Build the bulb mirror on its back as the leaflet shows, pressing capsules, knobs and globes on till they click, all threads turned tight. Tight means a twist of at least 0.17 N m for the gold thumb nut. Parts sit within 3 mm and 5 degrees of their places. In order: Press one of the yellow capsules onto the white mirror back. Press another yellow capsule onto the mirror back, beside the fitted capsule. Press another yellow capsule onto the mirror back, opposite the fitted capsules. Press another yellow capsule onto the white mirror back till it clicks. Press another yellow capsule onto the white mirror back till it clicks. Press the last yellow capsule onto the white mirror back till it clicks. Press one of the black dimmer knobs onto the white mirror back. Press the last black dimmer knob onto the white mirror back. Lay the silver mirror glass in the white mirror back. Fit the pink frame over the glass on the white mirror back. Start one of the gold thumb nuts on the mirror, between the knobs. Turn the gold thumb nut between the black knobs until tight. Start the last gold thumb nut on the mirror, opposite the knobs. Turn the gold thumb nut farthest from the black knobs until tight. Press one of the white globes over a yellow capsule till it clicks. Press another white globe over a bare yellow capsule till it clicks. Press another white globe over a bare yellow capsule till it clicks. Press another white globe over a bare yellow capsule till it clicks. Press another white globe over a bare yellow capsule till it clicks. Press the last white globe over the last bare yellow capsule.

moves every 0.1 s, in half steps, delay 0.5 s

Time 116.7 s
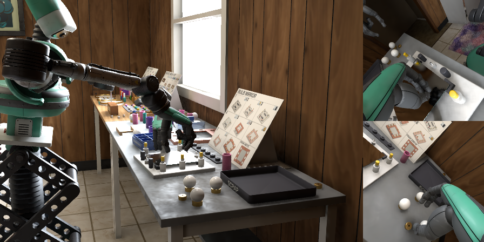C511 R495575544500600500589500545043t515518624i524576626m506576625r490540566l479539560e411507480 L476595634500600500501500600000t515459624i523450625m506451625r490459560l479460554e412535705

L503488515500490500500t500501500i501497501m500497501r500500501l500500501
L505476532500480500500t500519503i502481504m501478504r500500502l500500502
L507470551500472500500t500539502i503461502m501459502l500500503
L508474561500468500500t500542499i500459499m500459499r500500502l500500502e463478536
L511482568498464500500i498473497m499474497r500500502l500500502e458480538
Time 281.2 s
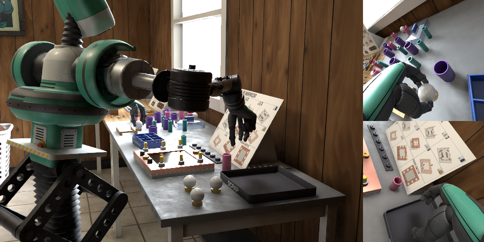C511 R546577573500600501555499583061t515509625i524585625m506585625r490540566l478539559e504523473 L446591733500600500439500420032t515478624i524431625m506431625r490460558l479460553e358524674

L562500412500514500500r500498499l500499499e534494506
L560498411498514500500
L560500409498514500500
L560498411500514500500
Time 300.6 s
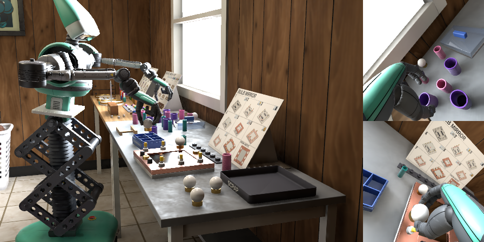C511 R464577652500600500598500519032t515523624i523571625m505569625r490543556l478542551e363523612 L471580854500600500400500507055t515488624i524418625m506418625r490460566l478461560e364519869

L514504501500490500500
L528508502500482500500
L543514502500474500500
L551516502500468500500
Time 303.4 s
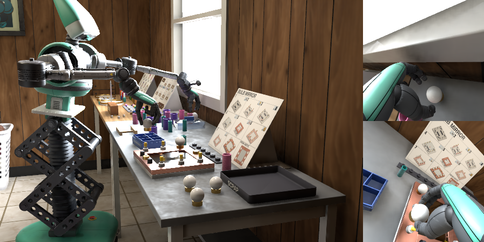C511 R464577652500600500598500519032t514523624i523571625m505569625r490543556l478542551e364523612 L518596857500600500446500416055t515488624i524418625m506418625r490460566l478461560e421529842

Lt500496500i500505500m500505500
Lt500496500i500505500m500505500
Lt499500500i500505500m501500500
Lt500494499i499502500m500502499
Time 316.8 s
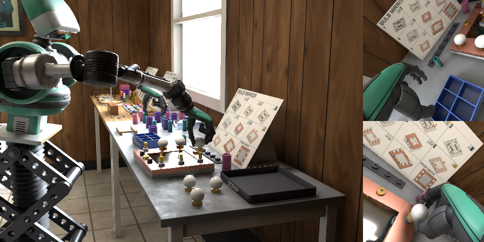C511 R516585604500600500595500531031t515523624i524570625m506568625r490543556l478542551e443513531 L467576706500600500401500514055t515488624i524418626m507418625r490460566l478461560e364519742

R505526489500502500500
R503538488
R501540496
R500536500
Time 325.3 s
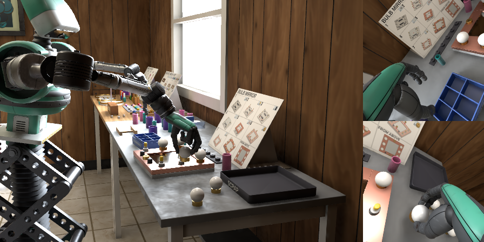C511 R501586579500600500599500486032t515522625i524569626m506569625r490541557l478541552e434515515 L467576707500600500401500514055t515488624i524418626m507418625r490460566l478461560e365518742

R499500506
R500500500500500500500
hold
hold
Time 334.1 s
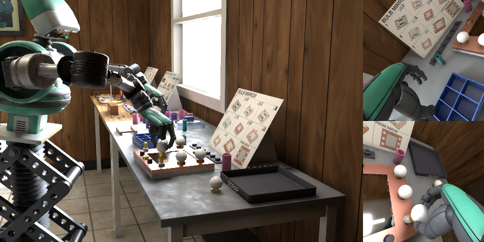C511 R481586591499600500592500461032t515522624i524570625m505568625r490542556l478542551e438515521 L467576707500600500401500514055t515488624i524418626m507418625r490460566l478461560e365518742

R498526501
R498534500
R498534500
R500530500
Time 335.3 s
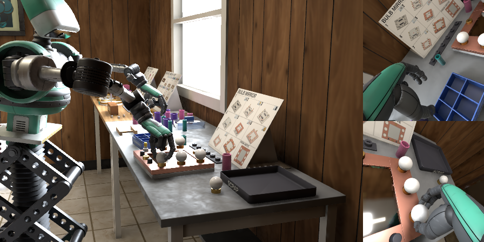C511 R481595591500600500592500462032t515522624i524570625m505568625r490542556l478542551e439520522 L467576707500600500401500514055t515488624i524418626m507418625r490460566l478461560e365518742

R500526500
R500526500
R500522500
R500512500e503496505
R500504500
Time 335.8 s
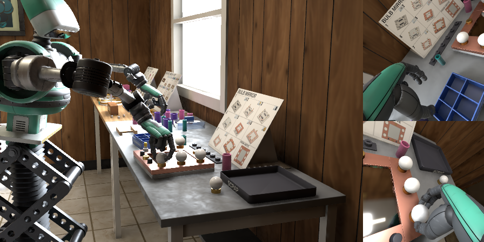C511 R481596591500600500592500462031t514522624i524569625m505568625r490542556l478542551e439520522 L467576707500600500401500514055t515488624i524418626m507418625r490460566l478461560e365518742

R500498502
R500494502
hold
hold
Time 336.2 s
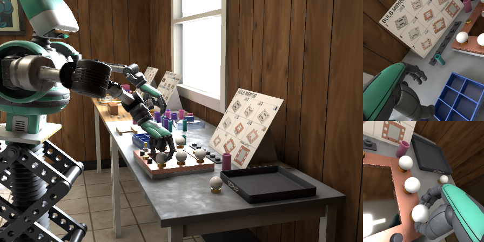C511 R481597591501600500592499461031t513522624i524569625m505568624r490542556l478542551e439520522 L466576707500600500401500514055t515488624i524418626m507418625r490460566l478461560e365518742

R501498502t503521495i499489498m500490497
R501500502t501507499i500496499m500497499
R501498502t500499500i500501500m500501500
R500492502t500499500i500502500
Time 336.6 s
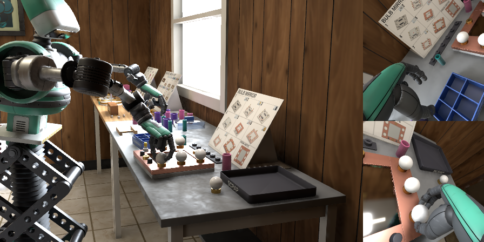C511 R481596591500600500592500462032t514522624i524569625m505568625r490542556l478542551e439520522 L467576707500600500401500514055t515488624i524418626m507418625r490460566l478461560e365518742

R500476502t500499500i500502500m500502500
R502460499t500498500i500502500m500502500
R513450487t501495500i500505500m500506500r500499501l500499501
R529448472t501491500i500510500m501511500r500497503l500499504
R550466454t501493500r500499506l500499503e482480473
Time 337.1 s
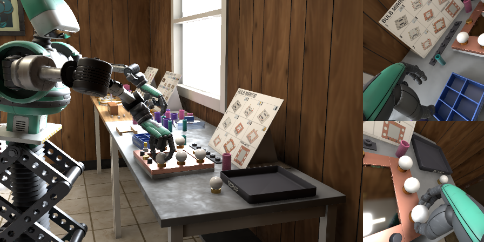C511 R481596591500600500592500462035t513520624i524570625m505570625r490542556l478542551e439519522 L467576707500600500401500514055t515488624i524418626m507418625r490460566l478461560e365518742

R566488439t501496500r500499504l501498503e480488471
R575498433t501499500r500500503l501498503e482496473
R576500431r500500502l501499503e486502480
R576498431r500500502e486502482
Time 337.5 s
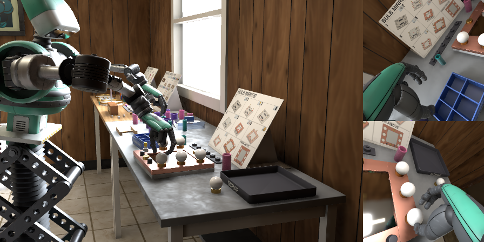C511 R483587589500600500592500462043t514516624i524575625m505574625r490542557l478541552e437516519 L467576707500600500401500514055t515488624i524418626m507418625r490460566l478461560e365518742

R573500433502502499500t500501500r500500502l501500502e494502492
R573502433r500500502l500500502
R573510433r500500502
R570526438
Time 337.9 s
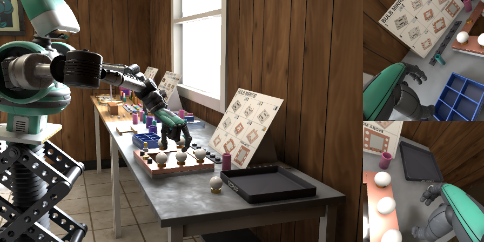C511 R498585577499600500592500462056t515511624i524582625m506582625r490540562l478539557e433514514 L467576707500600500401500514055t515488624i524418626m507418625r490460566l478461560e365519742

R560544446
R544548463
R528540478
R512524491
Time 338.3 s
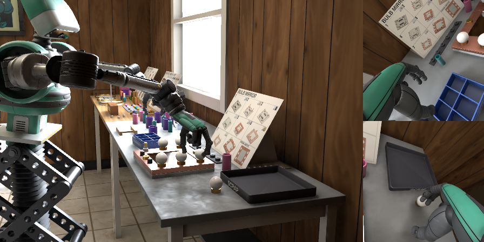C511 R514585562499600500592501461055t515512624i524582625m506582625r490540565l479539559e433515513 L467576707500600500401500514055t515488624i524418626m507418625r490460566l478461560e365519742

hold
hold
R498500500
hold
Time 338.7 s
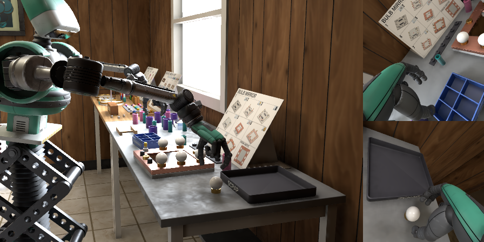C511 R525593552499600500592501461055t515512624i524582625m506582625r490540566l478539560e435520516 L467576707500600500401500514055t515488624i524418626m507418625r490460566l478461560e365519742

hold
R500520500t500505500i500495500m500495500e503502505
R502540499500502498500e506512510
R502544499t500505500i500495500m500495500e506518510
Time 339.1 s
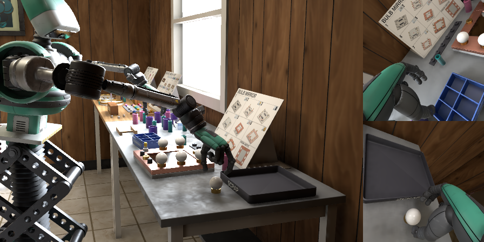C511 R526595551500600500592500461055t515512624i524582625m506582625r490540566l478539560e435521516 L467576707500600500401500514055t515488624i524418626m507418625r490460566l478461560e365519742

R500536498t500504500i500495500m500495500e503516507
R500522500t500504500i500495500m500495500
Rt500504500i500495500m500495500
Rt500504500i500495500m500495500
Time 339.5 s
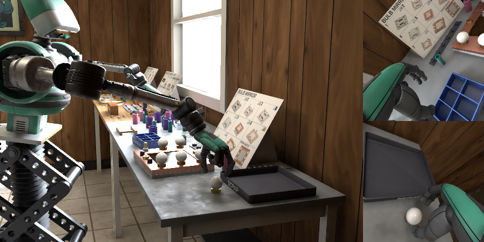C511 R526600551500600500592500460048t515515625i524578625m506578625r490540566l478539560e436522517 L467576707500600500401500514055t515488624i524418626m507418625r490460566l478461560e365519742

Rt500504500i500495500m500495500
Rt500505499i499498499m500499499
Rt501516496i499494498m500495498r500501498l501501498
Rt502527492i498489497m500490496r500500497
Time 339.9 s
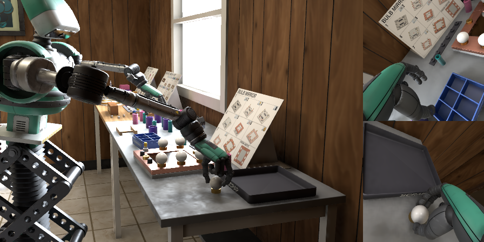C511 R526605551500600500592500460038t515520625i524572625m506572625r490540566l478539560e436524518 L467576707500600500401500514055t515488624i524418626m507418625r490460566l478461560e365518742

Rt502528492i498486497m500487496r500500497l501501497
R500496500i498484496m500486495r500500497 L500498502
R498486500r500500497l500500498 L500496516
R495474503i498485496r500500497l500500498 L499496529
R482458525t503528491r500500497l500500498 L499496522
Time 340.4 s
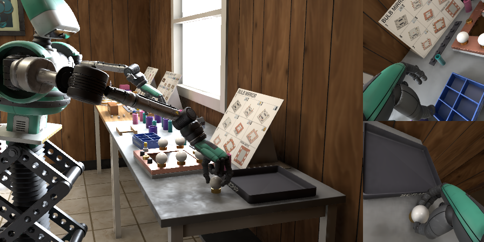C511 R526605551501600500592500460034t515522624i524571625m506571625r490541565l479539558e436524518 L467576707500600500401500514055t515488624i524418626m507418625r490460566l478461560e365518742

R466444550 L498498510
R457434562r500501497l500501498
R452432567500498502500e499464498
R448432572e503464505
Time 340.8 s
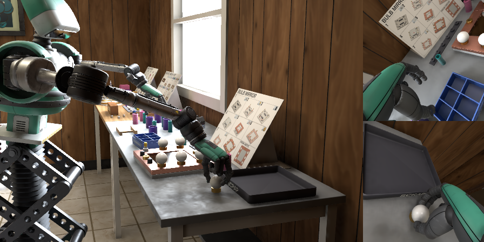C511 R526603551501600500592500460032t515522624i524570625m506570625r490540561l479540556e436523517 L467576709500600500401500514055t515488624i524418626m507418625r490460566l478461560e364518742

R447436576r500501499l500501498e507470512
R444446581e512478519
R441458585e514476526
R438472588r500501499
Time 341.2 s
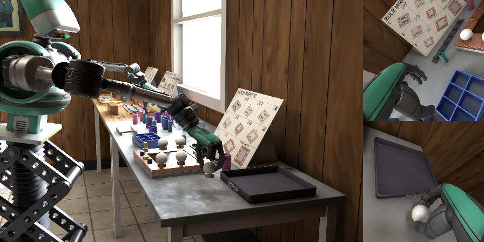C511 R519591561501600501592499460032t515523624i524570625m506570625r490541558l478541553e435517516 L467576711500600500401500514055t515488624i524418626m507418625r490460566l478461560e363518742

R436484590500498502500
R436494590
R438498590
R437500592e528496564
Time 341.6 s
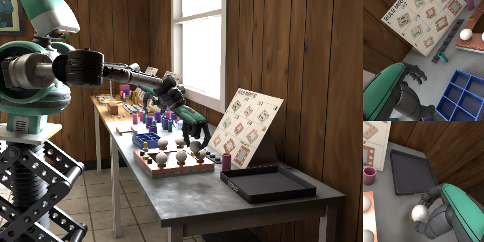C511 R506578580501600501592499461032t515523624i524570625m506570625r490542557l478542551e437512519 L467576711500600500401500514055t515488624i524418626m507418625r490460566l478461560e363518742

R435500592e526494572
R436500590e522498571
R436500590500498500500
R436506590
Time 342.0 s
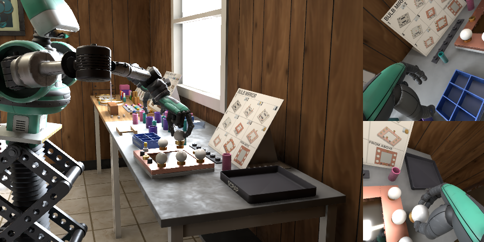C511 R494575596501600501592500461032t515523624i524570625m506570625r490543556l478542551e442511529 L467576711500600500401500514055t515488624i524418626m507418625r490460566l478461560e363518742

R438512590
R441526587e506518588
R444536579e501520584
R455538561
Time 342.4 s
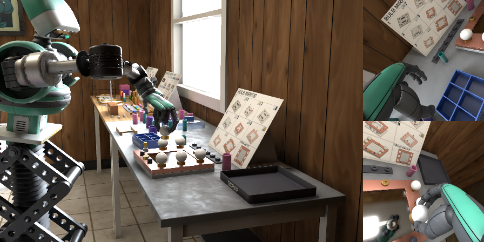C511 R481575616501600501592499461032t515523624i524570625m506570625r490543556l478542551e447511545 L467576711500600500401500514055t515488624i524418626m507418625r490460566l478461560e363518742

R470534542
R485520521
R494506507500498500500 L500498498
hold
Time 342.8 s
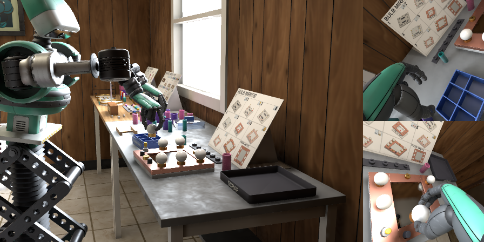C511 R468579635501600501592499462032t515523624i524570625m506570625r490543556l478542551e448515563 L467576711500600500401500514055t515488624i524418626m507418625r490460566l478461560e363518742

hold
R504514499
R506526499e500526500
R504534501e499540498
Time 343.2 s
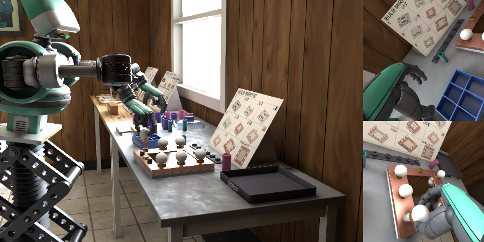C511 R462585643501600500593499462032t515523624i524570625m506570625r490543556l478542551e448518570 L467576711500600500401500514055t515488624i524418626m507418625r490460566l478461560e363518742

R502534500e498536500
R500532500t504527492e498528500
R500526500e498526500
R500514500
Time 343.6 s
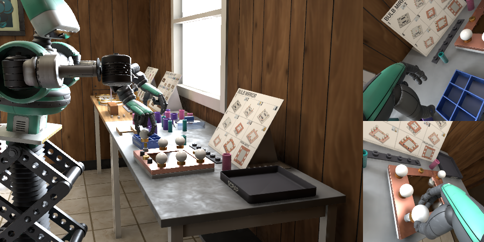C511 R463587643501600500593499463032t515523624i524570625m506570625r490543556l478542551e448520570 L467576711500600500401500514055t515488624i524418626m507418625r490460566l478461560e363518742

hold
hold
R500508500
R500516500
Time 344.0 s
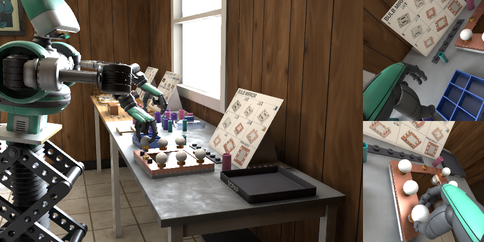C511 R463594643501600500593499463032t516523624i524570625m506570625r490543556l478542551e447527570 L467576711500600500401500514055t515488624i524418626m507418625r490460566l478461560e363518742

R500522500
R500526500e496526501
R502526500t502528491m500488496
R502522500
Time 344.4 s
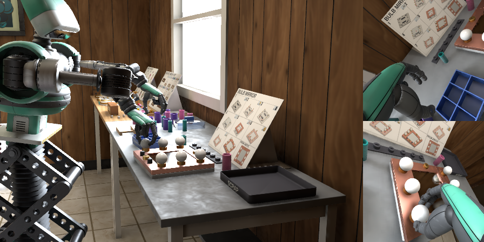C511 R463596643501600500593499463032t516523624i524570625m506570625r490543556l478542551e447528570 L467576711500600500401500514055t515488624i524418626m507418625r490460566l478461560e363518742

R500514500
R500504500
R500498500
R500496500
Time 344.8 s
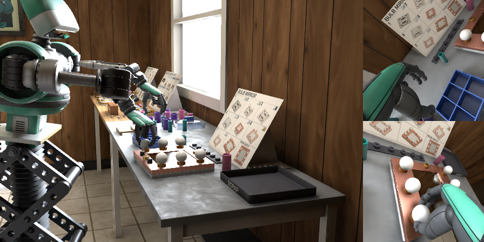C511 R463597643502600501593499463032t515522624i524569625m506569624r490543556l478542551e447530570 L466575711500600500401500514055t515488624i524418626m507418625r490460566l478461560e363518742

R500496502
R501496502
hold
hold
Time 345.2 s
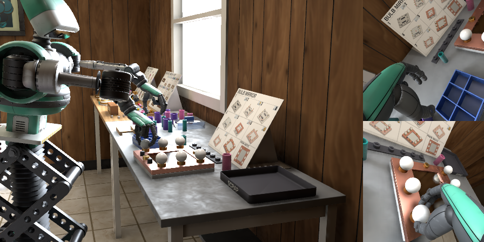C511 R463596643501600501593499463032t515522624i524569625m506570624r490543556l478542551e447530569 L467576711500600500401500514055t515488624i524418626m507418625r490460566l478461560e363518742

R501498502t501515497i499493498m500493498
R501500502t500501500i500500501m500499500
R500498502t500499500i500501500m500501500
R500494502t500499500i500502500m500502500
R500478500t500499500i500502500m500502500
R501462496t500498500i500503500m500502500
R503452470500494500500t500492500i500508500m500508500r500500503l500499503
R505448442500488500500t500488500i500513500m501514501r500499504e510462430
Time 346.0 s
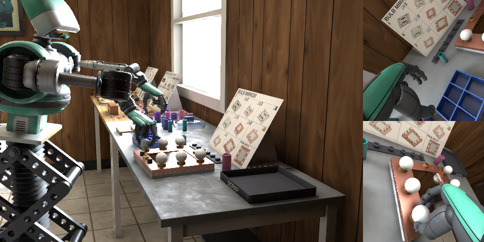C511 R463596643501600500593499463035t515521624i524570626m505570624r490543556l478542551e447530570 L467575711500600500401500514055t515488624i524418626m507418625r490460566l478461560e363518742

R508448420500486500500t500487500i500514500m501514501r500498507l501498506e505458407
R509452410500484500500l500499504e496464394
R508460403500482502500r500500503l500500503e485468388
R509470401500482502500r500500502l500500502e474474383
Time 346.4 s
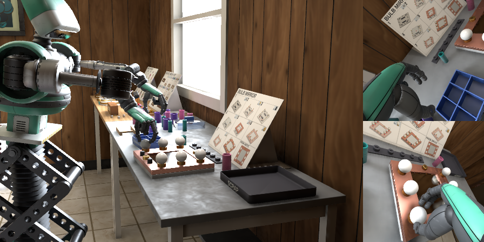C511 R463591642501600501593499463040t515519624i524573626m505574625r490543556l478542551e448527566 L467576711500600500401500514055t515488624i524418626m507418625r490460566l478461560e363518742

R512480398498482500500r500500502e462480382
R512488396498484500500e449486383
R510494396500484502500r500500502l501500501e435492384
R510498396500484502500e422496385
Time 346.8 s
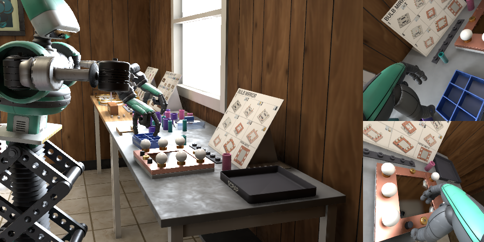C511 R465580625501600501597499474068t514505624i524588626m506589626r490541563l478540557e447519544 L467576711500600500401500514055t515488624i524418626m507418625r490460566l478461560e363518742

R510500394500484500500e410500395
R510500394500484500500e399504405
R508500395500484500500l500499501e392504417
R508500395500484500500
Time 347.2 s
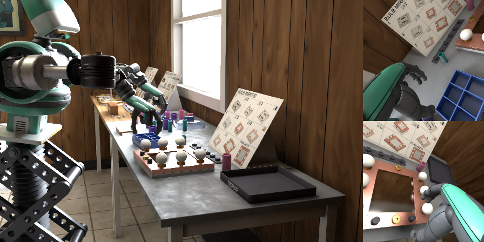C511 R467576600500600501599500488070t514504624i524589626m506589626r490541565l478540559e436516518 L467576711500600500401500514055t515488624i524418626m507418625r490460566l478461560e363518742

R508500395500484500500
R510500394500484500500
R510502394500484502500
R509500399498484501500
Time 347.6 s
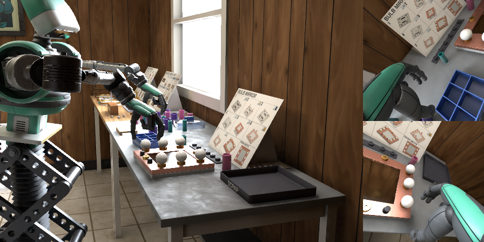C511 R469576580500600501600500499070t514504624i524589626m506589626r490541566l479540559e415516497 L467576711500600500401500514055t515488624i524418626m507418625r490460566l478461560e363518742

R507498415498486500500
R505498435500490498500
R502500466
R500500490500498500500
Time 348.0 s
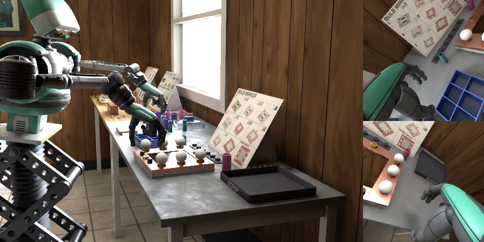C511 R471576558500600501599500511070t514504624i524589626m506589626r490541566l479539560e392518487 L467576711500600500401500514055t515488624i524418626m507418625r490460566l478461560e363518742

hold
hold
R500500500
hold
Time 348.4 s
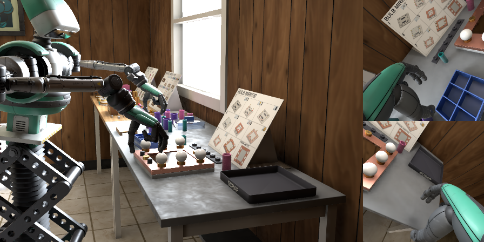C511 R472576542500600501598499520070t514504624i524589626m506589626r490541566l479539560e380519485 L467576711500600500401500514055t515488624i524418626m507418625r490460566l478461560e363518742

hold
hold
hold
hold
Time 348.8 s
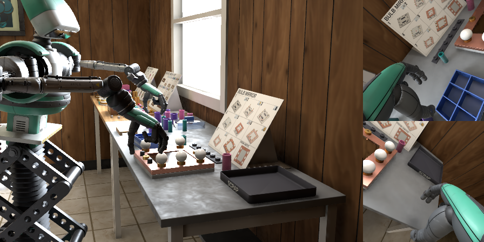C511 R472576541500600501598500521070t514504624i524589626m506589626r490541566l479539560e381519485 L467576711500600500401500514055t515488624i524418626m507418625r490460566l478461560e363518742

hold
hold
hold
hold
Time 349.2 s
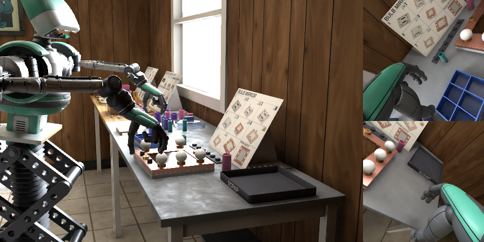C511 R472576541500600501598500521070t514504624i524589626m506589626r490541566l479539560e381519485 L467576711500600500401500514055t515488624i524418626m507418625r490460566l478461560e363518742

hold
hold
hold
hold
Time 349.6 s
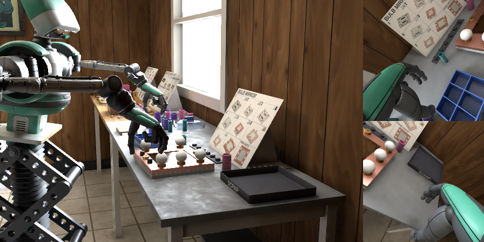C511 R472576541500600501598500521070t514504624i524589626m506589626r490541566l479539560e381519485 L467576711500600500401500514055t515488624i524418626m507418625r490460566l478461560e363518742

done
